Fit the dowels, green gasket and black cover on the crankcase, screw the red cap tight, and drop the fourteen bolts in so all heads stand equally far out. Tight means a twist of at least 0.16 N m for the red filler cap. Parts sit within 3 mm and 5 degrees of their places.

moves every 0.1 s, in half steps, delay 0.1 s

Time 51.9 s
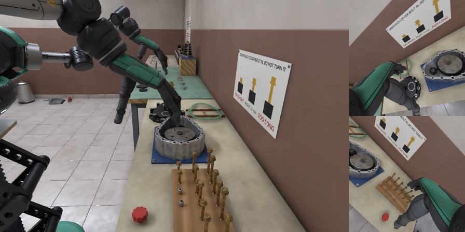C522 R491543354500600500597500526096t515488623i521606624m504606625r487607622l472604602e405488289 L481536468500600500403500475096t515512623i521394624m504394625r487393622l472396602e396533502

hold
B502502498
B507507494
B515514487
B523521481
B530527475
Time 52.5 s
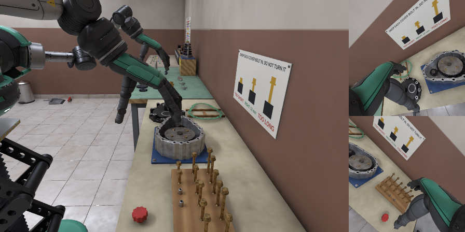C522 R493542354500600501597500523096t515488623i521606624m504606625r487607622l472604602e406488293 L487536469501600500403501478096t515512623i521394624m504394625r487393622l472396602e403533506

L505504507 B535531471
B538534468
B540535467
B539534467
B536532469
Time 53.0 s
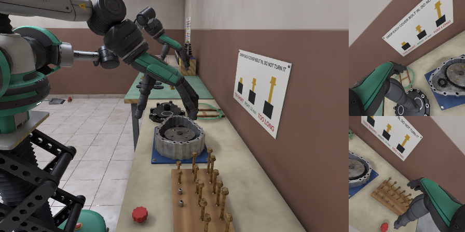C522 R503543360500600500599500512096t515488623i521606624m504606625r487607622l472604602e409488308 L509536475500600500401500488096t515512623i521394624m504394625r487393622l472396602e430533520

B532528473
R497498497 B527524478
B520518484
B511511490
hold
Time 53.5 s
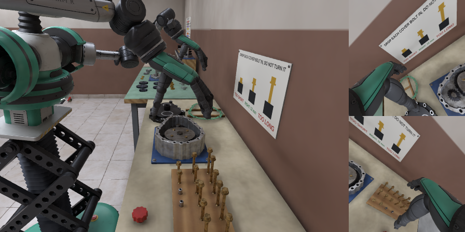C522 R510543363499600500600501505096t515488623i521606624m504606625r487607622l472604602e412488317 L524537477500600499400500495096t515512623i521394624m504394625r487393622l472396602e448533528

hold
hold
hold
hold
hold
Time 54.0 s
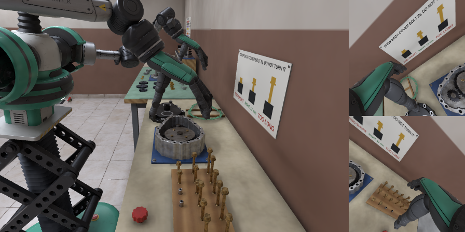C522 R509543362500600501600500505096t515488623i521606624m504606625r487607622l472604602e411488317 L523536476500600500400500496096t515512623i521394624m504394625r487393622l472396602e447533527

hold
hold
hold
Ri499500500m500496500
Ri497500500m500476497r500484501l500495502
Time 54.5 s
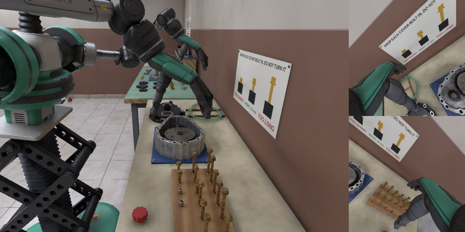C522 R509543363500600501600500505096t515488623i521606624m504605625r487607622l472604602e412488317 L523536476500600500400500495096t515512623i521394624m504394625r487393622l472396602e448533528

Ri496500500m501449480r500456492l502471507
Ri495500500m502445456r502438465l506442491
Rm502466457r503453448l507442463
Rm501488474r502479458l505468455
Rm501497492l501493470
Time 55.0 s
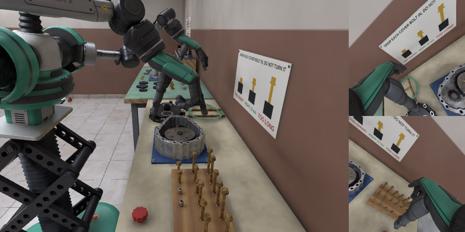C522 R509543363500600500600500505072t515488623i515605624m506544580r490540574l479538573e412488317 L523536476500600500400500495096t515512623i521394624m504394625r487393622l472396602e448533528

Rm500499495l500500490
Rr500500498l501500498
Rr500500498l501500498
R498498496r500500498
R499496489500502500500r500500498l500500498
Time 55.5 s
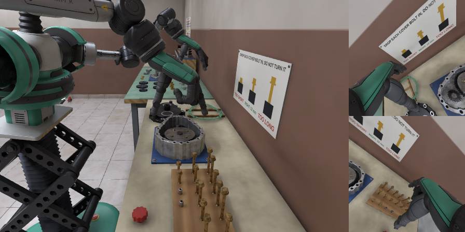C522 R509543362500600500600500505072t515488623i515605624m506543575r490539568l479539562e411488317 L524536476500600500400500495096t515512623i521394624m504394625r487393622l472396602e448533528

R497492479500506497500l500500498
R496488471500508497500r500501499e482502493
R494484461500510497500r500501499e478504492
R493480452500512497500l500500499e474506491
R490482447500514497500e472514487
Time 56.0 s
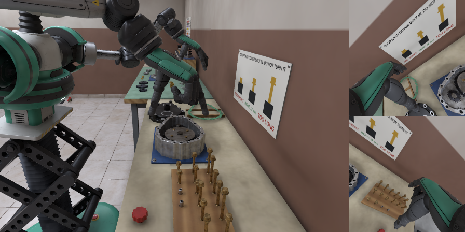C522 R508540354502600501600498498072t515488623i515605624m506543575r490540566l479539560e407490315 L523537476500600500400500495096t515512623i521394624m504394625r487393622l472396602e448533528

R485482443500514497500e468516486
R484482442503516497500e466520484
R482486440504516498500e469526484
R481488442504516498500e469530484
R481492445504516498500e469534484
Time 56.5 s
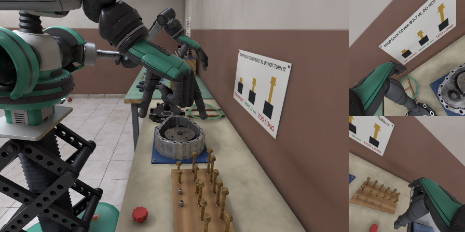C522 R504536340505600503599496484072t515488623i515605624m506543575r490540566l479539560e399496311 L523536476500600499400500495096t515512623i521394624m504394625r487393622l472396602e448533528

R480494452507514498500e473538485
R482498459508512499500e480542486
R483500467508510499500e488546487
R488504477507508501500e496546489
R493504486507506501500e501548490
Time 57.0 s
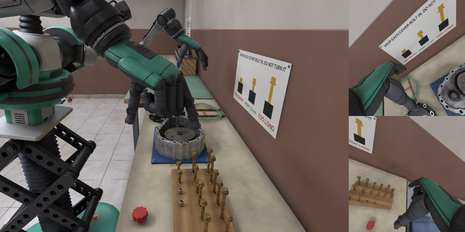C522 R501535331507599509597496474072t515488623i515605624m506543575r490540566l479539560e394507307 L523536476500600500400500496096t515512623i521394624m504394625r487393622l472396602e448532528

R497506497509504502500e511544493
R502502507507500501500e518544494
R506502515504498501500e527540496
R511496525502496501500e531534500
R511494530500494503500
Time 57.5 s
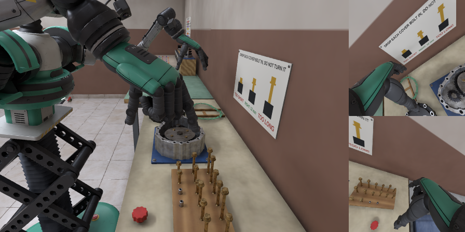C522 R501536333506599515597498474072t515488623i515605624m506543575r490540566l479539560e398517306 L523537476500600500400500495096t515512623i521394624m504394625r487393622l472396602e448533528

R513486534499492502500
R513484534497492500500e537514505 Le500502500
R514480536496492499500e537506505
R512474536493492499500e537498505
R510474537492492501500e536494507
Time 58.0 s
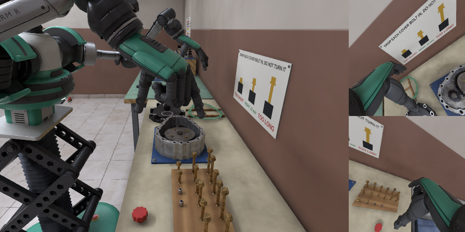C522 R504532341504599512598498481072t515488623i515605624m506543575r490540566l479539560e408521307 L523536476500600500400500495096t515512623i521394624m504394625r487393622l472396602e448533527

R510474532490494499500e533490507
R510474529491496498500e530484507
R506476524491496498500e525488508
R506474521491496498500e523484507
R503478518493496499500e519484506
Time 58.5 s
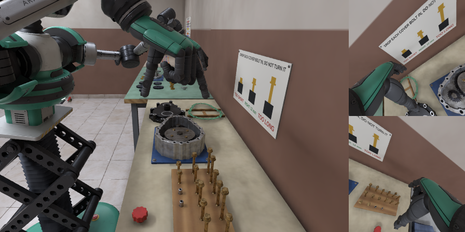C522 R507526348505600504599496485072t515488623i515605624m506543575r490540566l479539560e415518310 L524536476500600500400500495096t515512623i521394624m504394625r487393622l472396602e448533527

R501480514493498499500
R499486510493498499500
R501490508
hold
hold
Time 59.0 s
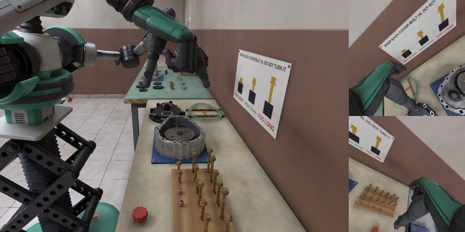C522 R507523350505600499599495487072t515488623i515605624m506543575r490540566l479539560e418516311 L524536476500600500400500495096t515512623i521394624m504394625r487393622l472396602e448533527

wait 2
R500506500 L500506500e503510497
R502518501e507526501 L502520501e506532492
R503536500e514550502 L503538500e512558489
R504552501499500502500e517566501 L504550498e515572489
R504562498e514570499 L503562500500500503500e516578490
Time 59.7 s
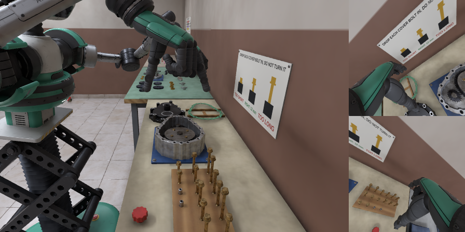C522 R507528350505600499599495487072t515488623i515605624m506543575r490540566l479539560e420524311 L524542476500600499400500495096t515512623i521394624m504394625r487393622l472396602e449543526

R503556500e514568499 L502556501e515574492
R500544500e514560499 L500546500e516566493
R499540502502500501500e514558499 L498540499e518562494
R499542502e514560499 L498542499e518564494
R500544500e514560499 L500544500e518564494
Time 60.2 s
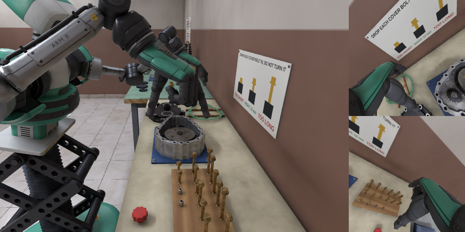C522 R508541350504600500599496487072t515488623i515605624m506543575r490540566l479539560e423540311 L524556476499600500400499495096t515512623i521394624m504394625r487393622l472396602e453560524

R500542500e514558499 L500540500e518562494
R498540499e514560499 L499540502e519562493
R497540500e514562499 L497538500e519564493
R497536500498500499500e517562501 L497534500e522562490
R497528500e524562502 L497526500501500498500e526556488
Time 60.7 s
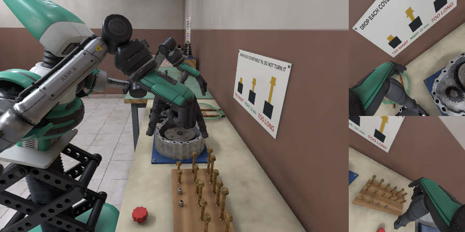C522 R508552350504600500599496487072t515488623i515605624m506543575r490540566l479539560e427555310 L524566476499600500400499495096t515512623i521394624m504394625r487393622l472396602e458576522

R494512500e527552505 L496510499500500497500e524542487
R494498500501500498500e519530506 L497498500e513520490
L497492500
hold
hold
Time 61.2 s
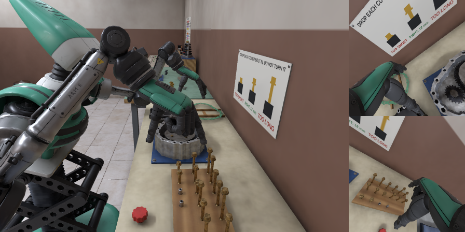C522 R507554350506600500599494487072t515488623i515605624m506543575r490540566l479539560e430562311 L524567476501600499400501495096t515512623i521394624m504394625r487393622l472396602e461581521

hold
hold
hold
hold
hold
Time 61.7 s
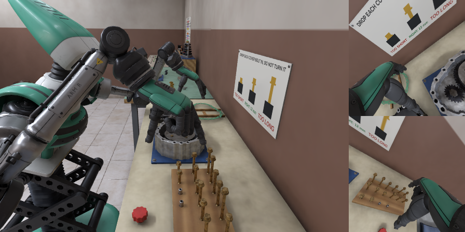C522 R507554350505600500599495487072t515488623i515605624m506543575r490540566l479539560e430562311 L523568476500600499400500495096t515512623i521394624m504394625r487393622l472396602e461581521

hold
hold
L500500500
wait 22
Lm500503500
Li498500500m500520498r500513502l500503502
Li496500500m500547483r500540494l502524507
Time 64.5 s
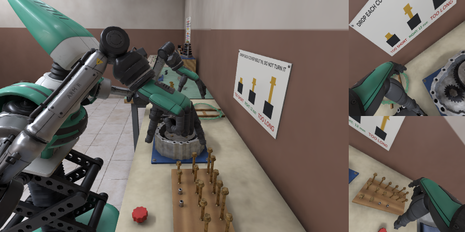C522 R507554350505600500599495487072t515488623i515605624m506543575r490540566l479539560e430562311 L524568476500600499400500495096t515512623i521394624m504396625r487394622l472396602e461581521

Li495500500m502555459r502561468l506556494
Lm502539454r503551450l507561465
Li498500500m502515468r502524457l504537454
Lr501505478l501509465
Lm500500496l500500488
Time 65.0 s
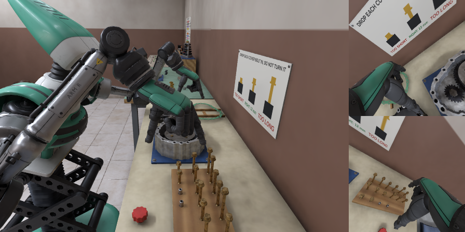C522 R507554350505600500599495487072t515488623i515605624m506543575r490540566l479539560e430562311 L524568476500600499400500495071t515512623i516395624m506456577r490460573l478462568e461581521

Lr500500495l501499495
Lm500500499r500499496
Lr500500498
Lr500500499
Lr500500499
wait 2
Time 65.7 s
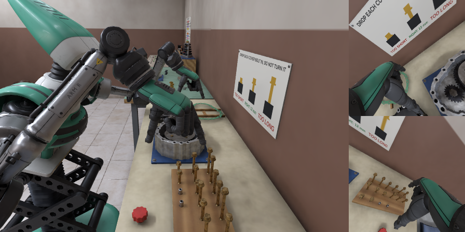C522 R507554350505600500599495487072t515488623i515605624m506543575r490540566l479539560e430562311 L524568476500600499400500495072t515512623i515394624m506456574r490460566l479461560e461581521

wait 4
R500502500t500502501i500494502 L487518494t500498500i500501500e491506514
R503504500499498502500t500507502i500487502 L475538489502500501500t500493502i500507502e481510529
Rt500512501i500484501 L466556487t500488501i500511501e472512542
Rt500513501i500488500 L465562486t500486500i500515498e468506547
Ri500491500 L471558488t500489496i500512494e471502544
Ri500489500 L481542492t500491492i500511487e480496533
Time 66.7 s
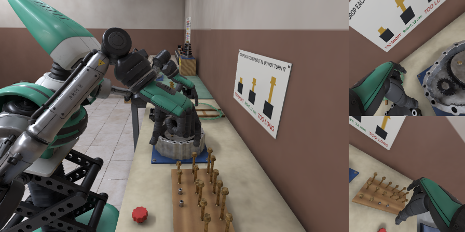C522 R507555350505600499599495488049t515501626i515588625m506543575r490540566l479539560e431562311 L517580473500600501400500495050t515498624i516410624m506456574r490460566l479461560e455583530

Rt500504499i500489500 L491522498t500489484i500511485e490496518
Rt500508499i500489499 Lt501490486i501511489e496498507
Rt500509500i500488500 L500498500t501489490i501510495
Rt500510500i500488500 Lt501489496i501509499
Rt500510500i500496500 Lt501490499i501505500
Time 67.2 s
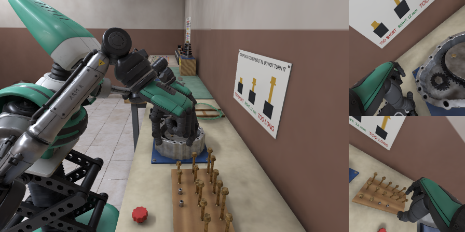C522 R507555350505600499599495488031t515511625i515571625m506543575r490540566l479539560e431562311 L515584473500600500400500495025t517482607i517428608m506456574r490460566l479461560e454583532

Rt500510500i500496500 Lt500498500i500503500
Rt500511500 Lt500501500
Rt500505500i500499500 Lt500501500i500501500
Rt501515496i502483495m500500498r500500499l500501499
Rt500503500i500499500m500500499r501500500l501500500 L498500493t500494498i501507497m500500499r500500498l500500499
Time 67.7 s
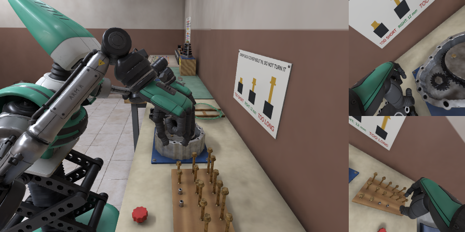C522 R507555350505600499599495488014t515525625i515565625m506543575r490540566l479539560e431562311 L516584473500600500400500495018t517476607i517432608m506456574r490460566l479461560e454583532

Rt501509498i501493498r500500499 L490500468t500497500i500501500m500500501r500500499l500500499e511482493
Rt502523492i503482492m500500498r500500498l500500498 L484500439t500494498i501505498m500500499r500500499e523462485
Rt500502500i499500500m500500501r499500500l500501500 L480498412t500501500i499497501m500500501r500500501l500500501e535446474
Rt499492502i498512503r500500501l500500501 L478500403t500501501e538444464
R500500500 L480498418e534450466
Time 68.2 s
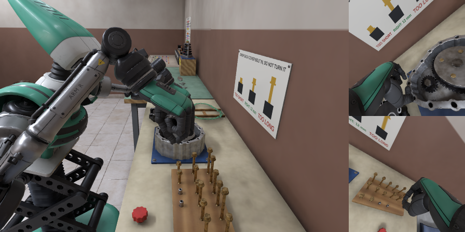C522 R507555350505600499599495488000t516538622i517554623m506543573r490540565l479539559e431562311 L513584460500600500400500495011t517472605i518435607m506456574r490460566l479461559e460574527

Rt499494502 L485498443t500501501e522462474
L492500472e512480486
hold
L498500499
hold
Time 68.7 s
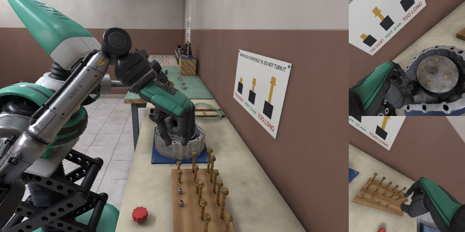C522 R507555350505600499599495488009t515529625i515564625m506544575r490540566l479539560e431562311 L510584449500600500400500495014t517473607i517433607m506456575r490460566l479461560e463569524

hold
hold
L514498478
L529498454
L541498430
L545498422
